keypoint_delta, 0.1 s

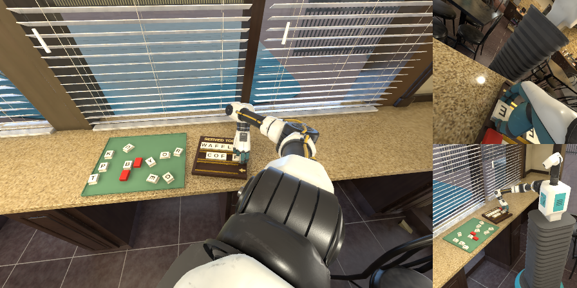R 132 636 524, 0 100 1, -10 1 -100, 36, tips 15 22 124, 24 73 126, 6 73 125, -10 43 56, -22 42 51. Base. Head -56 46. Camera 676, 0 72 69, 100 0 0

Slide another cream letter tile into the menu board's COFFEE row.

R500501499498501487501500516t501517496i498491498m499491497r500499500l500500500 B500500500 E501500
